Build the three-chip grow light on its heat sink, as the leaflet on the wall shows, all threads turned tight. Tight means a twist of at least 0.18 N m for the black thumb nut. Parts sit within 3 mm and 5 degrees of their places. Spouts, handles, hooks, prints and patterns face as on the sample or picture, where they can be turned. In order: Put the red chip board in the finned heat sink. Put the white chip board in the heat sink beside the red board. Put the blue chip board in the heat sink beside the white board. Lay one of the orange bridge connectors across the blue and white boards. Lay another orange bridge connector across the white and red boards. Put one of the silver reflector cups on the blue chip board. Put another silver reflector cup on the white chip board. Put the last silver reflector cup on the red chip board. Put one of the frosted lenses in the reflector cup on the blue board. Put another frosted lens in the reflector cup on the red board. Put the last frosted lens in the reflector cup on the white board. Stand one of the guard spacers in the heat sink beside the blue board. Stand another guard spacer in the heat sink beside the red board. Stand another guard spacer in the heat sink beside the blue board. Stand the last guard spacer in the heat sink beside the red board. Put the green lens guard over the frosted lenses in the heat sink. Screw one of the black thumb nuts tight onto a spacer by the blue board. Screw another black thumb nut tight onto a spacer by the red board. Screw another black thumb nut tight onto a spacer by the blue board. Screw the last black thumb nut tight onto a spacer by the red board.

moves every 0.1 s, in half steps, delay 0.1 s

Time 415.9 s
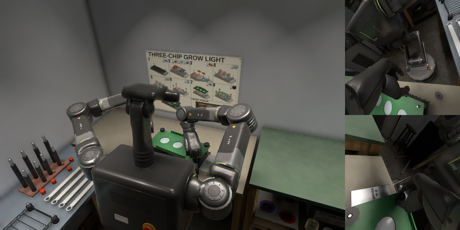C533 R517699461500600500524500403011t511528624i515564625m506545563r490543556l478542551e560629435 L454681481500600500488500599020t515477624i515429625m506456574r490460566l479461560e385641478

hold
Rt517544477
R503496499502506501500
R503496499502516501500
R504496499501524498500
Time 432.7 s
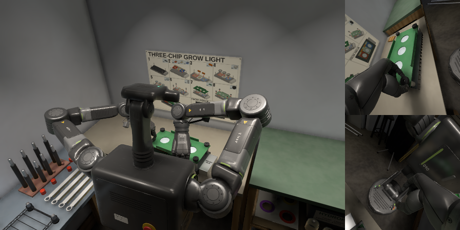C533 R505681434500600500494500400020t514522624i515571625m507543574r490540566l479539560e567613424 L457698498500600500400500503013t515473625i515434625m507455564r489458558l478459552e366638464

L501498496500606500500
L501498496500612500500e578502556
L501498496500612500500
L501498496499612502500
L501498496499612502500e592498544
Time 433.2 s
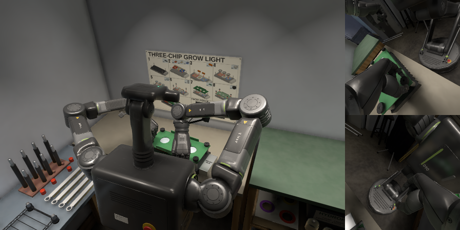C533 R505681434500600500494500400020t514522624i515571625m507543574r490540566l479539560e567613424 L457698498501600500440500580013t515473624i515434625m507455564r489458558l478459552e381640476

L499498496501612503500
L499496497501606503500t499495499i501505499e580490527
L499496497501572503500t500498500i500502500
L501496498501528503500t500501500i500499500
L499498496501466503500t500501500i500499500
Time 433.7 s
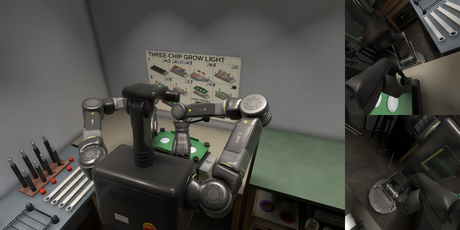C533 R505681434500600500494500400020t514522624i515571625m507543574r490540566l479539560e567613424 L457698498501600500514500599014t515474625i515434625m507455564r489458558l478459552e399639484

L501498498499420502500t499502500i500498500e449504483
L499498497499396502500t500502500i500497500
L501498498500390500500i500498500
L501496498500388500500t500502500m500500501r500500501l500500501e413502458
L501496498500388500500t500501500m500501505r500502503
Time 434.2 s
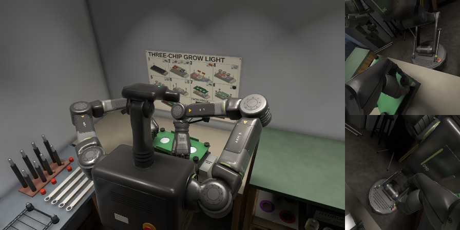C533 R505681434500600500494500400020t514522624i515571625m507543574r490540566l479539560e567613424 L457699498500600500445500584018t515476625i515431625m507455564r489458558l478459552e387640479

L501496498500388500500i500499500m500500506r501503504l501503503e421496448
L503498499501390498500m500500506r501503504l501502504
L503496499501398498500m499500505r500500502l500501502
L501498498500406500500m499501504r500500502l500500502e455490460
L501496498500412500500m500500502r500500502l500500502
